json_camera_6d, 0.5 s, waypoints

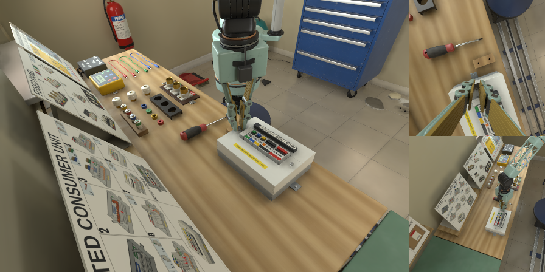R 105 -43 687, 10 73 67, 98 -18 6, 13. Base. Camera 534, -10 -73 -67
{"arm": {"position": [0.105, -0.043, 0.687], "rotation": [-0.163, -0.655, 0.738, 0.982, -0.182, 0.055], "gripper": 0.013}, "base": [0.000, 0.000, 0.000]}

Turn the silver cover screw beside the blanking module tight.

{"arm": {"position": [0.100, -0.041, 0.685], "rotation": [-0.830, -0.312, 0.462, 0.549, -0.606, 0.576], "gripper": 0.013}, "base": [0.000, 0.000, 0.000]}
